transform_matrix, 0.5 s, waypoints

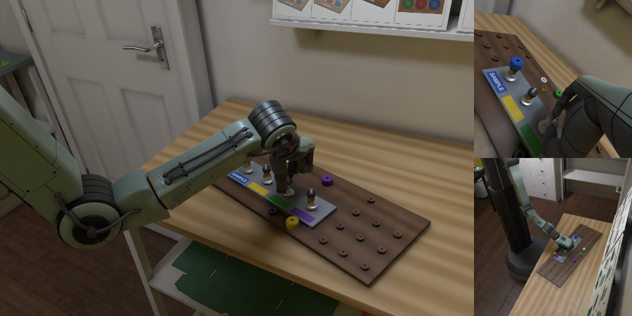R 631 -40 860, 0 0 -100, 87 49 0, 10, tips 23 35 129, 24 74 131, 8 54 78, -13 51 69. Base. Camera 142 -632 1473, 43 70 -57, 80 -58 -12
matrix: -0.492 0.871 -0.003 0.631 0.871 0.492 0.000 -0.040 0.002 -0.003 -1.000 0.860; gripper: 0.010; thumb: 0.023 0.035 0.129; index: 0.024 0.074 0.131; middle: 0.008 0.054 0.078; ring: -0.013 0.051 0.069
base: 0.000 0.000 0.000

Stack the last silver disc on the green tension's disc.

matrix: -0.492 0.870 -0.001 0.630 0.870 0.492 0.000 -0.041 0.000 -0.001 -1.000 0.835; thumb: 0.022 0.034 0.129; index: 0.024 0.075 0.131; middle: 0.008 0.053 0.078; ring: -0.013 0.050 0.070
